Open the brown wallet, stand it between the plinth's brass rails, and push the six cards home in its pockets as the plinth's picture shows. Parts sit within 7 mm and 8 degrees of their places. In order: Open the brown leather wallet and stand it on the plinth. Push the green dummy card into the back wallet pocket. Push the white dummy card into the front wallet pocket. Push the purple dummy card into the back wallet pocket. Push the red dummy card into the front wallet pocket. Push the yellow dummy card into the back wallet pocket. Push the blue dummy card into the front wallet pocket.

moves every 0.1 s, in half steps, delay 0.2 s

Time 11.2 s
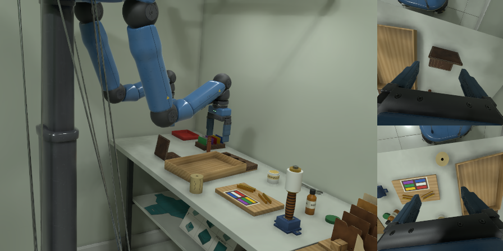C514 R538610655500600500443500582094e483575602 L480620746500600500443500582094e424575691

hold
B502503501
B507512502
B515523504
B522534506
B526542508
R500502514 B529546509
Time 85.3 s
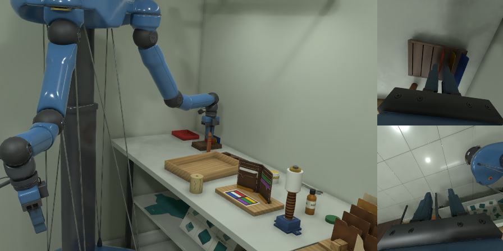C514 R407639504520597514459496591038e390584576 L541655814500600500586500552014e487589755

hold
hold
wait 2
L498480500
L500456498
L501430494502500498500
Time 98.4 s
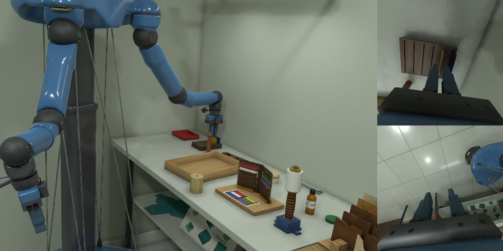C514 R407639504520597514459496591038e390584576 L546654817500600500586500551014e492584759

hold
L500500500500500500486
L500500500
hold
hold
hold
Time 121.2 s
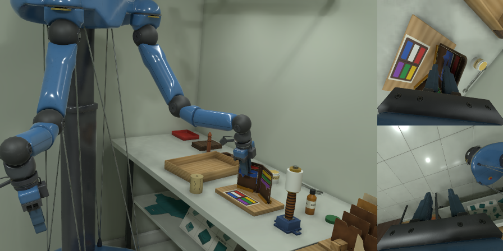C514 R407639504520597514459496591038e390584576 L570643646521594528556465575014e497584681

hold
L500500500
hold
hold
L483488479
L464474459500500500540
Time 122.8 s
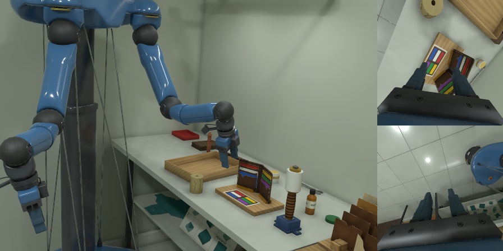C514 R407639504520597514459496591038e390584576 L550626630521593529556464575059e488585674

hold
hold
hold
hold
hold
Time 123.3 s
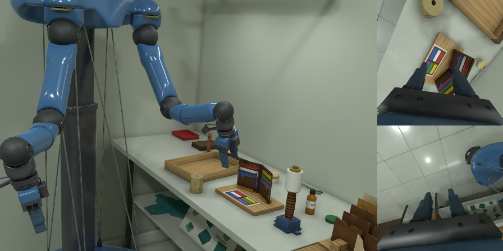C514 R407639504520597514459496591038e390584576 L550627630521593529556464575059e488585674

hold
hold
hold
hold
hold
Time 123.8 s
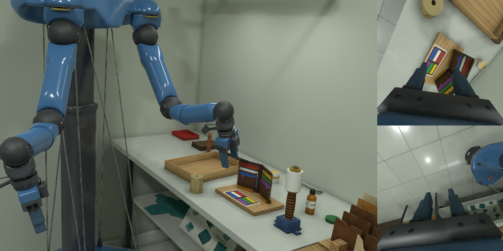C514 R407639504520597514459496591038e390584576 L550627630521593529556464575059e488585674

done
